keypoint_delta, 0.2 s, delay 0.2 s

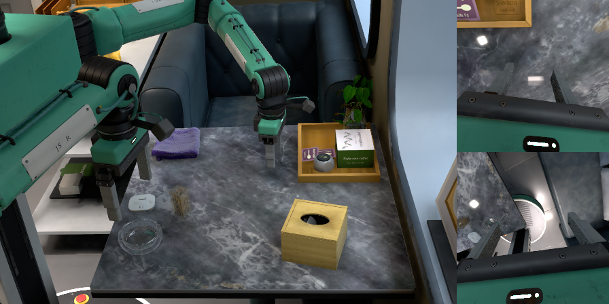R -213 592 838, 0 100 0, -31 0 -95, 110. L 52 844 1318, 0 100 0, -28 0 -96, 62. Camera 1683, -4 53 85, 100 8 0

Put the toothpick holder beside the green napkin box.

R500500500500500500500500500 L408480462488500502508500495
